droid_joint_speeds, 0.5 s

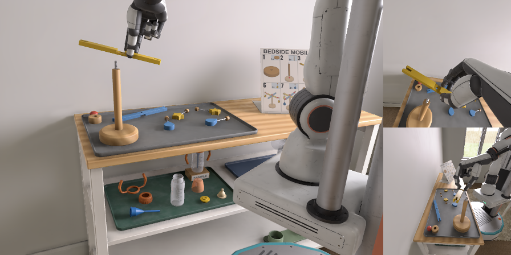R joints -39 -5 102 -71 80 78, 604 212 293, 28 10 -95, 71 -69 14, 16, tips 21 46 177, 34 83 178, 9 83 178, -14 61 79, -31 59 73. Torso joints 325. Camera -208 819 431, 62 -69 -36, -73 -68 4

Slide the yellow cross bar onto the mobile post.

[0.08, 0.03, -0.11, 0.31, -0.22, -0.73, 0.99, 0.000, 0.000, 0.000, 0.000, 0.000, 0.000, 0.000, 0.000, 0.000, 0.000, 0.000, 0.000, 0.000, 0.000, 0.000, 0.000]
